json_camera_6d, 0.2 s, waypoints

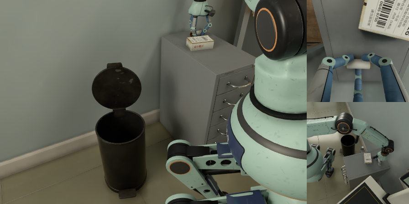R 209 -325 1144, 4 81 59, -100 0 6, 27, tips 0 -21 146, 17 8 145, -21 13 146. Camera 1005, 0 -79 -61
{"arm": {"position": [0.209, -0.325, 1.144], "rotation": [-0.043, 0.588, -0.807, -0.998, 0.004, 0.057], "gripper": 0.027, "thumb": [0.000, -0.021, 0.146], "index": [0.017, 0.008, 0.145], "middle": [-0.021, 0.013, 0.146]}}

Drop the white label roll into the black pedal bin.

{"arm": {"position": [0.209, -0.331, 1.138], "rotation": [-0.035, 0.592, -0.805, -0.998, 0.016, 0.055], "gripper": 0.012, "thumb": [0.000, -0.018, 0.144], "index": [0.013, 0.010, 0.144], "middle": [-0.013, 0.006, 0.142]}}
